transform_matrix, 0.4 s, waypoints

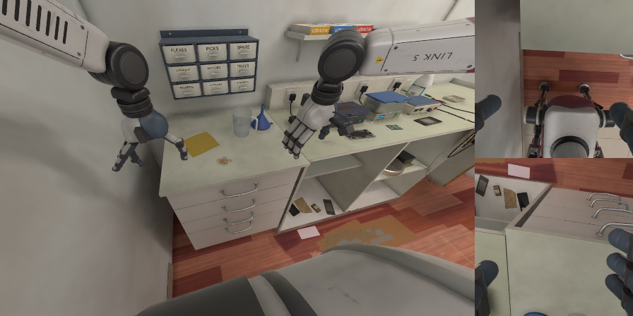R 492 -324 315, 13 -12 -98, -18 97 -14, 98, tips 0 -61 145, 23 55 146, 0 55 146, -23 55 146. L 542 101 304, 5 1 -100, -3 -100 -1, 98, tips 0 60 145, 23 -102 129, 0 -55 147, -23 -102 129. Camera 176 -21 608, 71 -19 -68, -26 -97 0
right matrix: -0.975 -0.182 0.129 0.492 -0.197 0.973 -0.116 -0.324 -0.105 -0.139 -0.985 0.315; gripper: 0.098; thumb: 0.000 -0.061 0.145; index: 0.023 0.055 0.146; middle: 0.000 0.055 0.146; ring: -0.023 0.055 0.146
left matrix: 0.998 -0.028 0.051 0.542 -0.028 -1.000 0.009 0.101 0.051 -0.010 -0.999 0.304; gripper: 0.098; thumb: 0.000 0.060 0.145; index: 0.023 -0.102 0.129; middle: 0.000 -0.055 0.147; ring: -0.023 -0.102 0.129

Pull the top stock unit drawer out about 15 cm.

right matrix: -0.881 -0.363 0.302 0.502 -0.430 0.881 -0.196 -0.290 -0.195 -0.303 -0.933 0.270; gripper: 0.069; thumb: 0.000 -0.049 0.144; index: 0.023 0.036 0.147; middle: 0.000 0.036 0.147; ring: -0.023 0.036 0.147
left matrix: 0.926 -0.347 0.146 0.589 -0.353 -0.935 0.018 0.047 0.130 -0.068 -0.989 0.288; gripper: 0.076; thumb: 0.000 0.049 0.145; middle: 0.000 -0.044 0.147
